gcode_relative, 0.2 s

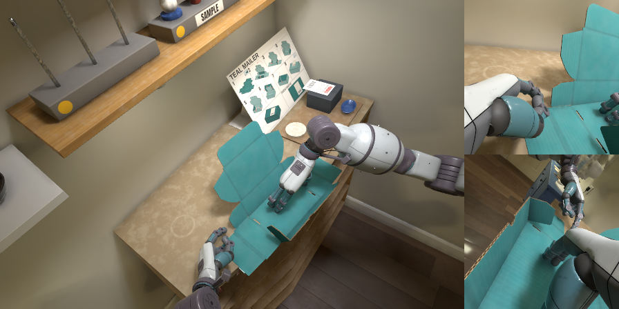R 707 -32 880, 16 -1 -99, 9 100 1, 119, tips 22 -11 151, 30 131 153, 5 130 154. L 708 240 882, -12 -71 -69, -99 12 6, 0, tips 44 -95 117, 41 -136 150, 7 -50 80. Base. Camera 381 412 1722, 54 -39 -74, -70 -70 -14

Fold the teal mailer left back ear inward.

T1 G91 G1 X0.0 Y0.0 Z0.0 A0.0 B0.0 C0.0 S106.3
T1 M100 (middle) 1.1 0.3 0.9
T2 G91 G1 X14.1 Y-25.2 Z-1.4 A-2.0 B3.3 C4.1 S0.0
